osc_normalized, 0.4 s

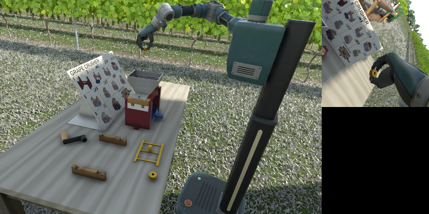R 603 -75 1083, 13 -23 -97, 83 55 -2, 20, tips 16 29 124, 24 63 125, 6 64 126, -10 43 56, -22 42 51. Base. Camera 4 902 1325, 37 -79 -48, -88 -47 8

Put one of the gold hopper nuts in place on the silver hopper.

[-0.027, 0.157, 0.042, 0.050, 0.090, -0.077, 0.90, 0.000, 0.000, 0.000, 0.000, 0.000, 0.000, 0.000, 0.000, 0.000, 0.000, 0.000, 0.000, 0.000, 0.000, 0.000, 0.000, 0.000, 0.000]
